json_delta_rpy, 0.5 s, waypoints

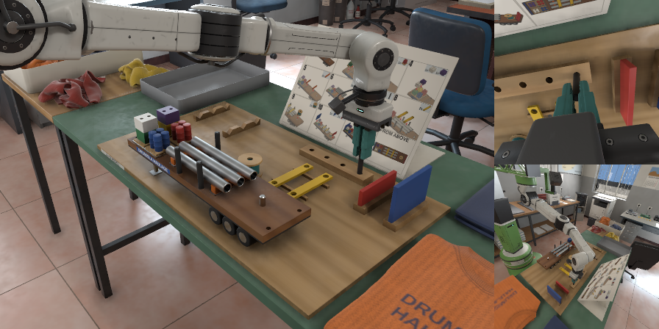R 899 -339 87, 0 0 -100, -31 -95 0, 11. Base. Camera -16 -606 606, 73 46 -51, 52 -85 -2

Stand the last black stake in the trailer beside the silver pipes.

{"arm": {"position": {"x": -10.5, "y": 17.0, "z": 40.0}, "rotation": {"roll": 0.1, "pitch": 0.3, "yaw": -0.5}, "grip": 0.00}, "base": {"forward": 0.4, "left": -0.5, "turn_left": 0.0}}
